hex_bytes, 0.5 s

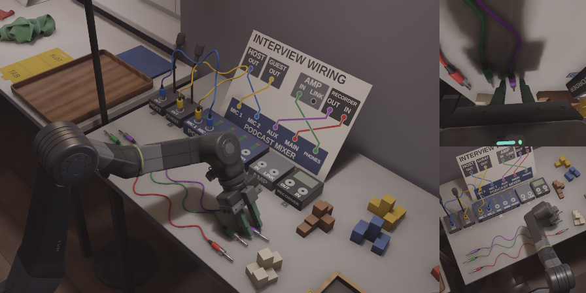R 117 954 818, 40 85 -34, 65 0 76, 29. Base. Camera 974, 2 65 76, 100 -4 0

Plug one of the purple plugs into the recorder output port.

8147FF823800800800FFF800800800
